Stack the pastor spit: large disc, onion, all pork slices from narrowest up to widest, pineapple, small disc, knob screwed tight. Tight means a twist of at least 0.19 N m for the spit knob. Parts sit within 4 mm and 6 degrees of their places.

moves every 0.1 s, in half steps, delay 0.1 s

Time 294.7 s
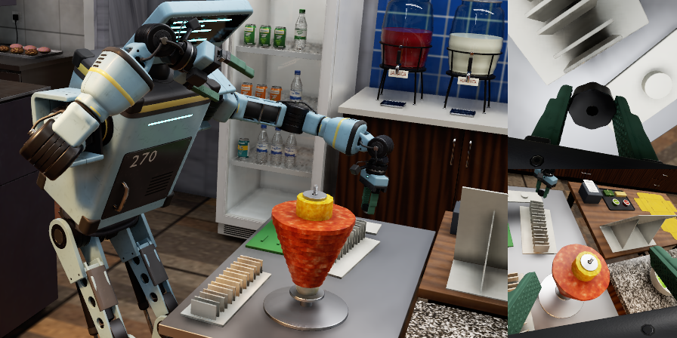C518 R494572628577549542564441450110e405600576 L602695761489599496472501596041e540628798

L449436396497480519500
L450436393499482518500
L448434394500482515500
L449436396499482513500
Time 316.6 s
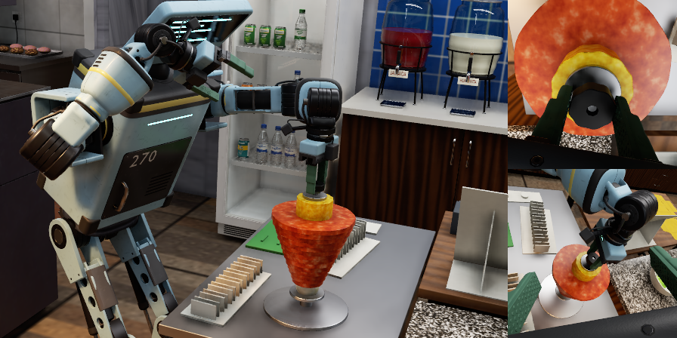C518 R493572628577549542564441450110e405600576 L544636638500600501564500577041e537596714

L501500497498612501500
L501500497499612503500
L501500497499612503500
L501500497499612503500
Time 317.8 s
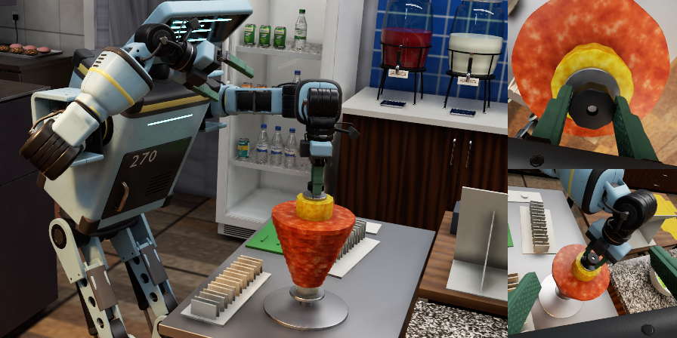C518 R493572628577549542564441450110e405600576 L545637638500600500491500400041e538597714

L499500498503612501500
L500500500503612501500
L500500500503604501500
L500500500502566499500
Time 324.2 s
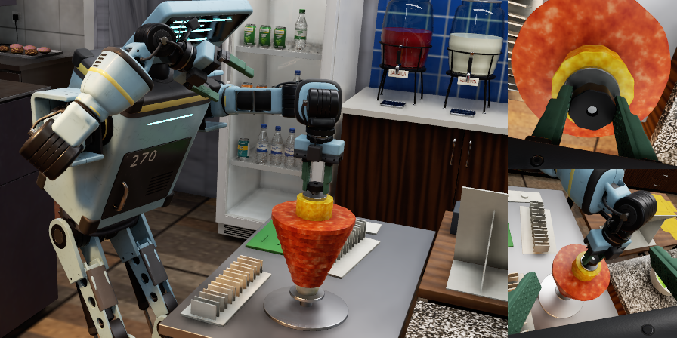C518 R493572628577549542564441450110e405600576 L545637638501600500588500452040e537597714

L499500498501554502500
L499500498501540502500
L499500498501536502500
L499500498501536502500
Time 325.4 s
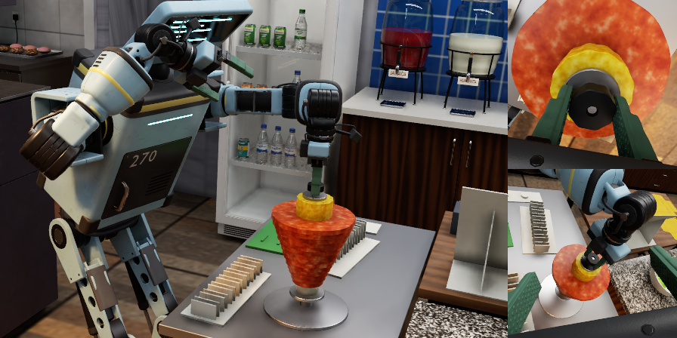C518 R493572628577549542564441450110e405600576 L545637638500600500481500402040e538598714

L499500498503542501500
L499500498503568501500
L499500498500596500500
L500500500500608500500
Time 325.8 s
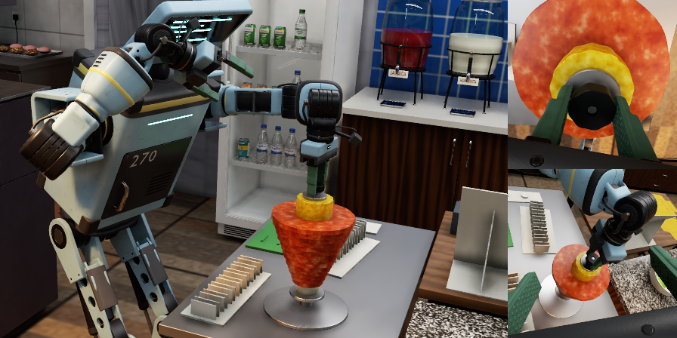C518 R493572628577549542564441450110e405600576 L545637638500600500441500419040e537598714

L500500500500604500500
L500500500500566500500
hold
hold
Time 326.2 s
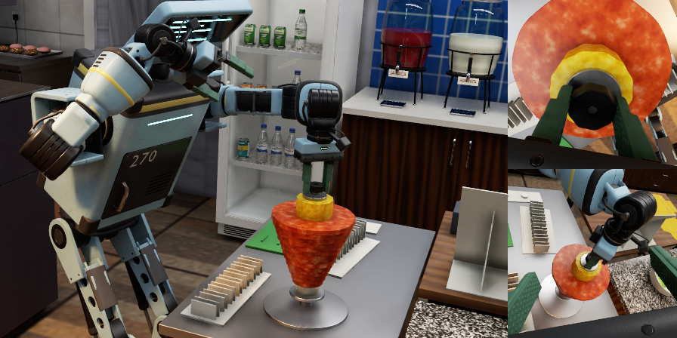C518 R493572628577549542564441450110e404600576 L545637638500600500406500467040e538598714

hold
L500500500500500500514
L500500500500492500500
L500500500500452500500
L500500500502410499500
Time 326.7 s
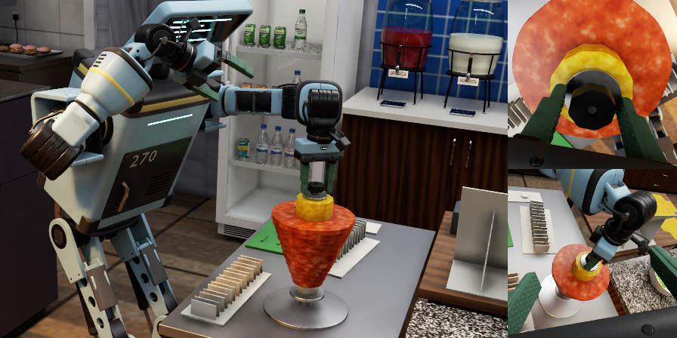C518 R493572628577549542564441450110e405600576 L545637638500600500406500465055e538598714

L500498500502392499500
L500498500500388500500
L500500500500388500500
L500502500500386500500
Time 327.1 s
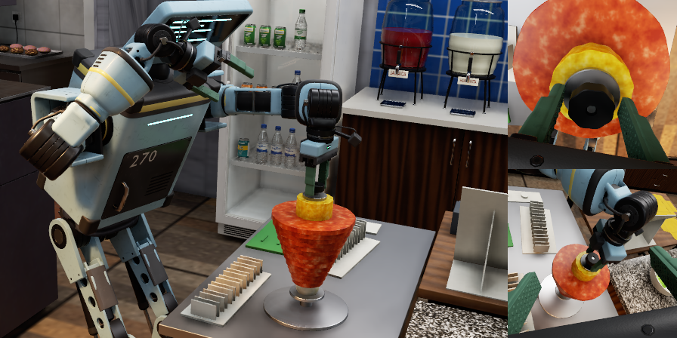C518 R493572627577549542564441450110e405600576 L545637638500600501455501411054e537598713

L500500500499388498500
L500500500499388498500e501490502
L500500500500386500500
L500500500500386500500
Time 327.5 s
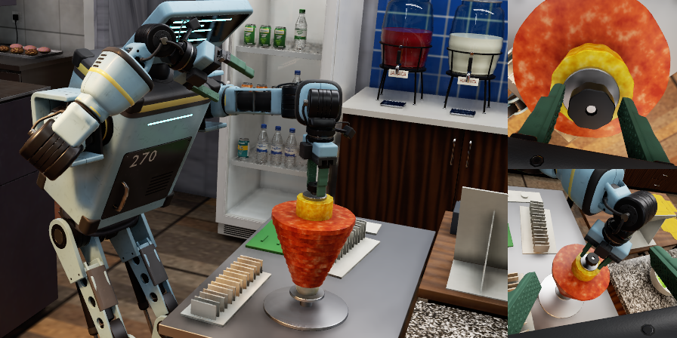C518 R493572628577549542564441450110e405600576 L545637638500600501538500408054e537597714

L500502500500386500500
L500500500500386500500
L500500500500388500500
L500500500500388500500
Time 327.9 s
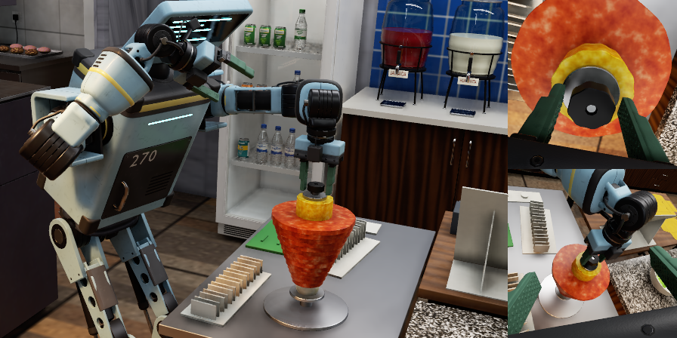C518 R494572628577549542564441450110e404600576 L545637638500600501595501469054e537596714

L498500501500386500500
L500498500502386499500
L500500500502388499500
L500500500501388497500
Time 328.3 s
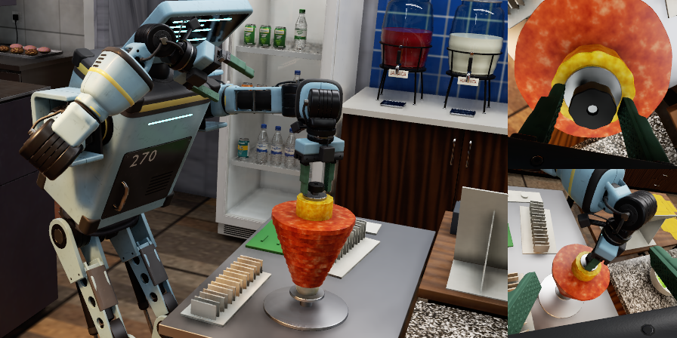C518 R493572628577549542564441450110e404600576 L545637638499600501586500552054e537596714

L500500500499386498500
L500500500499388498500
L500500500500388500500
L500500500500394500476
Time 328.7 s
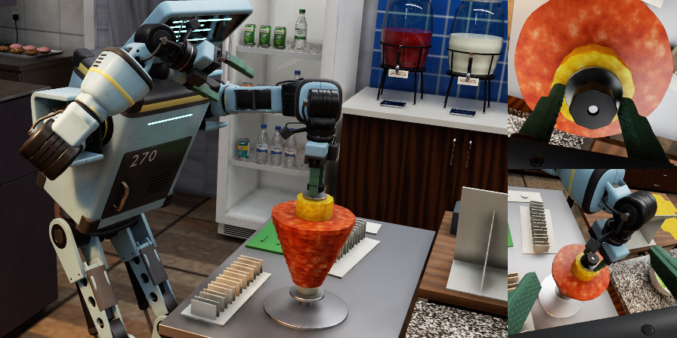C518 R493572628577549542564441450110e404600576 L545637638500600500518500598054e537596714

L500500500500434500500
hold
L499498498500500500500
L499498498500510500500
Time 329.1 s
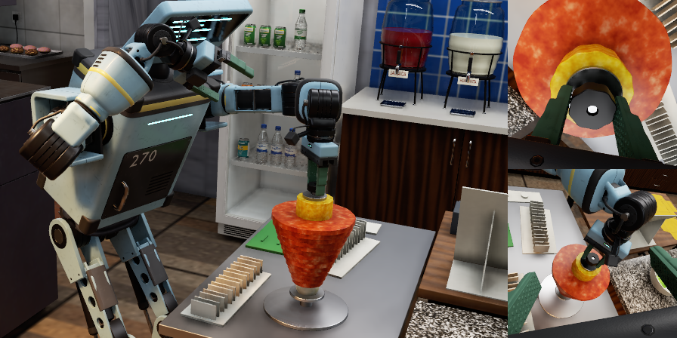C518 R493572628577549542564441450110e404600576 L545637638500600500468500595041e537595714

L499500498500544500500
L499500498500580500500
L499500498500598500500
L499500498501604502500
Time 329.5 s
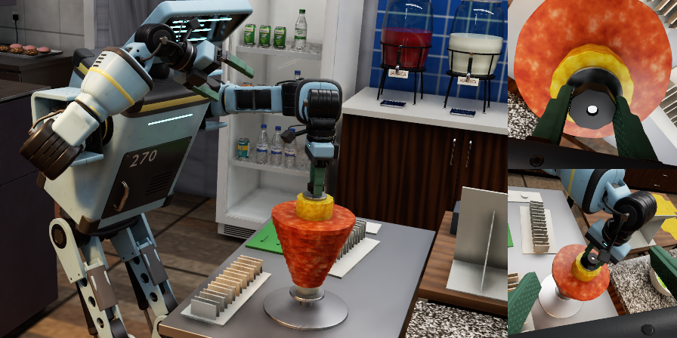C518 R493572628577549542564441450110e404600576 L545637638500600500499500600041e537596714

L499500498501606502500
L500500500500604500500
L500500500500606500500
L499500498501604502500
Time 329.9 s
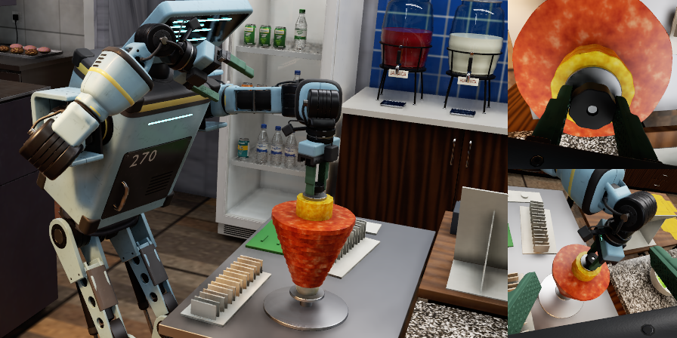C518 R493572628577549542564441450110e404600576 L545637638500600501570500571041e537596714

L499500498501606502500
L499500498501606502500
L500500500501604502500
L500500500501604502500
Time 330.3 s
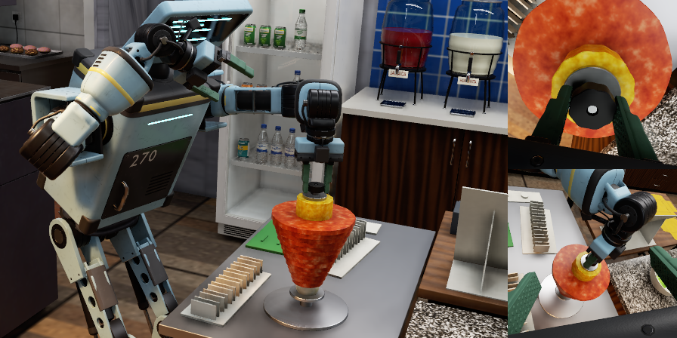C518 R493572628577549542564441450110e404600576 L544637638500600501600500499041e537597714

L500500500501604502500
L500500500501604502500
L500500500501606502500
L500500500501604502500
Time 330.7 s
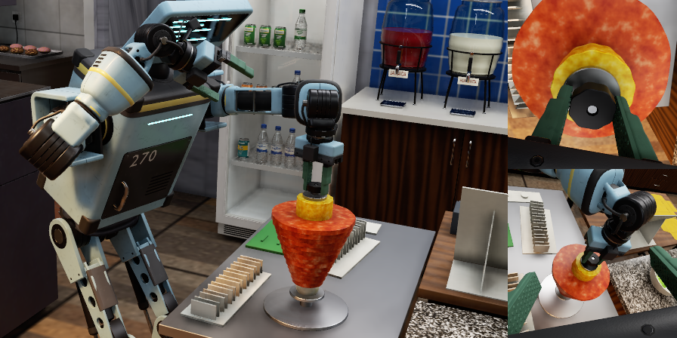C518 R493572628577549542564441450110e404600576 L544637638500600500570500429041e538597714

L500500500501604502500
L500500500501602502500
L500500500500472500500
hold
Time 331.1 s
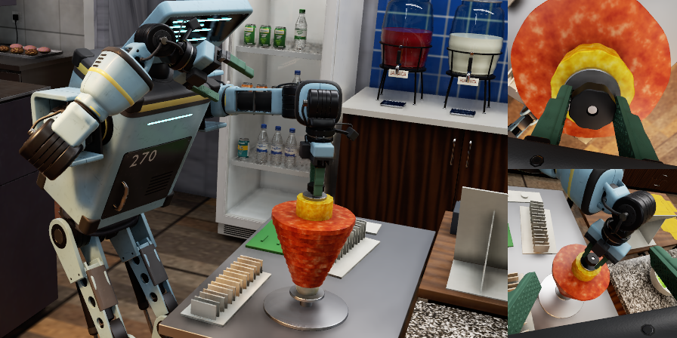C518 R493572628577549542564441450110e404600576 L545637638500600500502500400042e538598714

hold
hold
hold
L499500498500514500500
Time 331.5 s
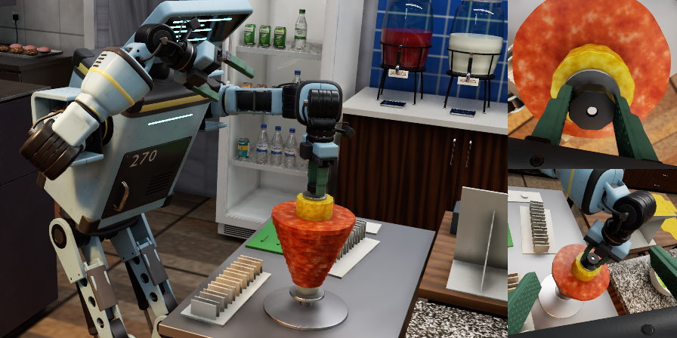C518 R494572628577549542564441450110e404600576 L545637638500600500531500405041e538598714

L497500499500528500500
L497500499499534498500
L497500499500534500500
L497500499500522500500
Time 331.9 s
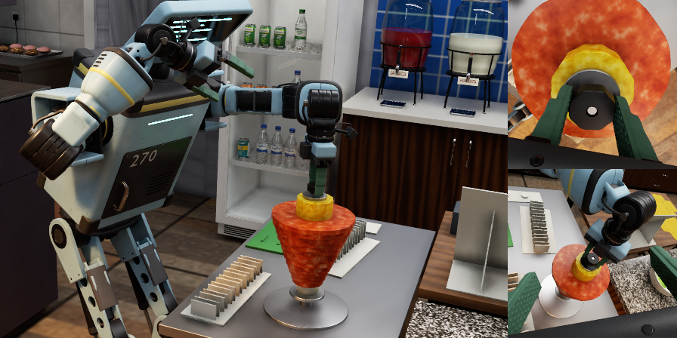C518 R494572628577549542564441450110e404600576 L545637638500600500513500401041e538598714

hold
hold
L497500499500504500529
hold
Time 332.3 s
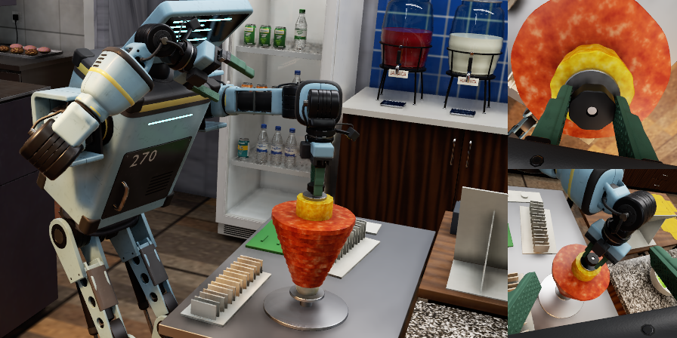C518 R494572628577549542564441450110e404600576 L545637638500600500507500400041e538598714

L500500500
hold
L503498501
L500478500
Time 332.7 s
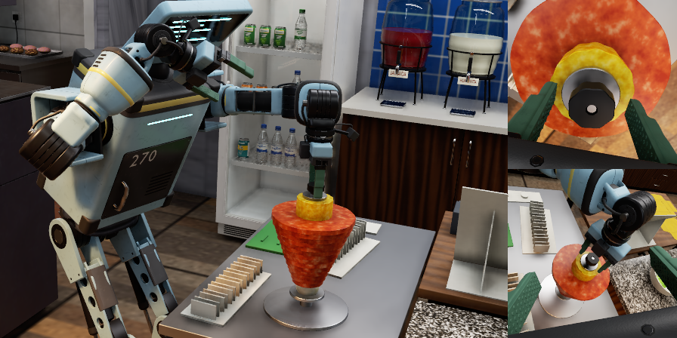C518 R493572628577549542564441450110e404600576 L544637638500600500506500400070e538598714

L499456503
L501446517
L504448540e514462538
L509460572e531456574
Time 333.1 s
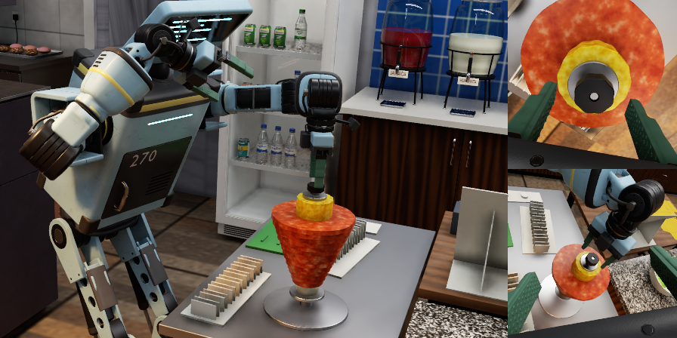C518 R493572627577549542564441450110e404600576 L544630639500600500506500400070e537594715

L513478597e542468598
L514494609e541490606
L515502607e535502607
L513510588e524508588
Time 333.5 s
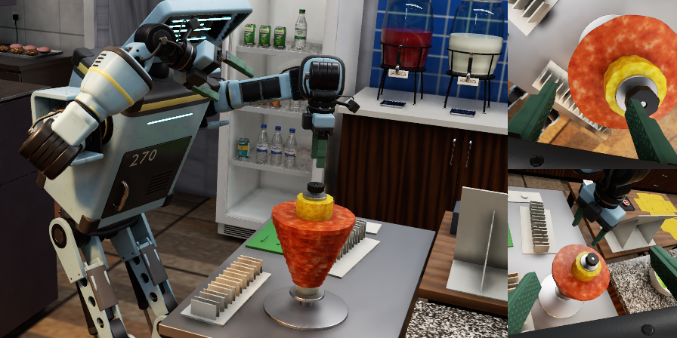C518 R493572628577549542564441450110e404600576 L547624661501600499506499400070e547588740

L510506563
L504504535
hold
hold
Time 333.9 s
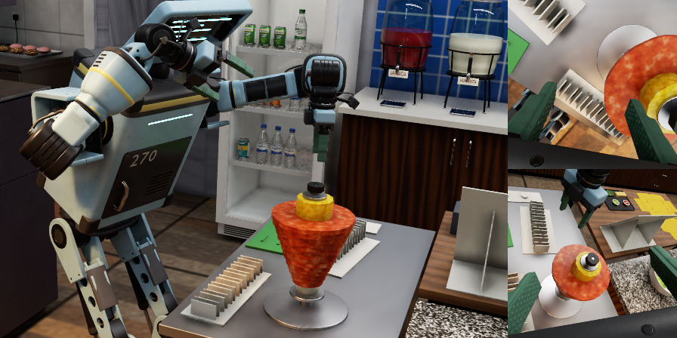C518 R493572628577549542564441450110e404600576 L549625672501600499506499400070e549589749

hold
hold
hold
hold
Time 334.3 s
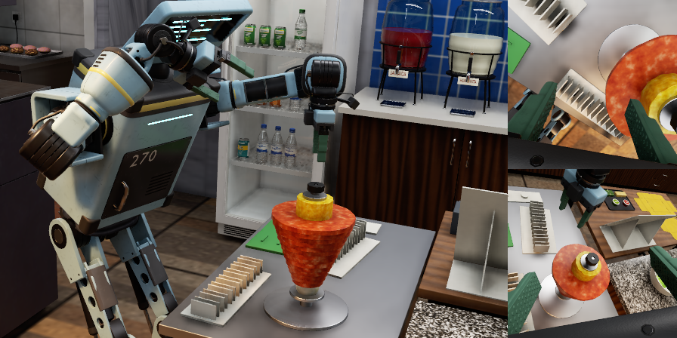C518 R493572628577549542564441450110e404600576 L549625672501600500506500400070e549589748

hold
hold
hold
hold
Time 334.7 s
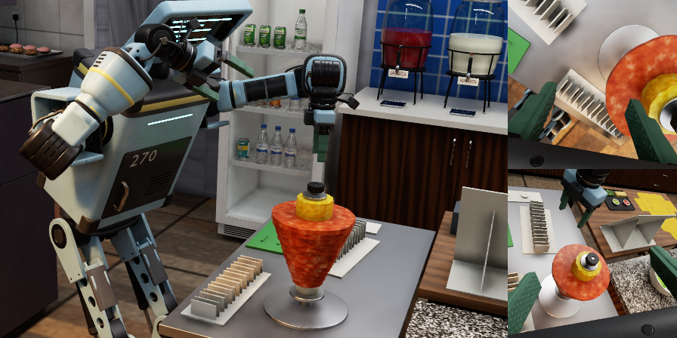C518 R493572628577549542564441450110e404600576 L549625672501600500506500400070e549589748

hold
hold
hold
hold
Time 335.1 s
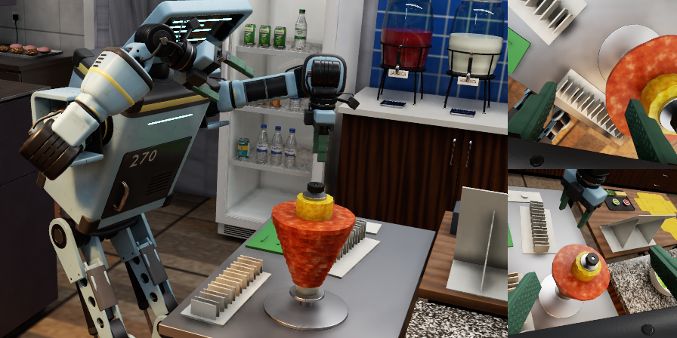C518 R493572628577549542564441450110e404600576 L549625672501600500506500400070e549589748

done
